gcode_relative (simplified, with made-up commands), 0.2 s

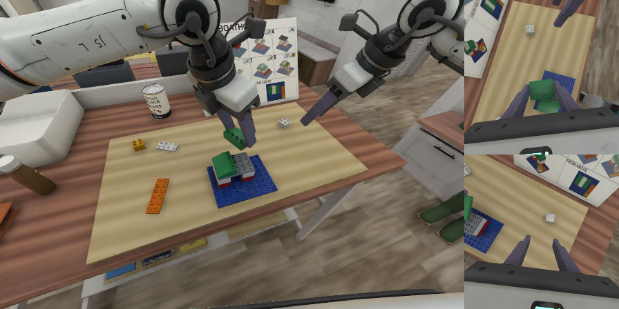R 527 -265 120, 31 20 -93, 55 -83 0, 60. L 458 -50 129, 21 -28 -94, -79 -61 0, 63. Base. Camera 148 -6 404, 66 -5 -75, -8 -100 0

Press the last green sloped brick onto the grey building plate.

T1 G91 G1 X0.0 Y0.0 Z-0.3
T2 G91 G1 X-10.2 Y-5.9 Z3.3 A-0.5 B-0.2 C-8.3 S52.6
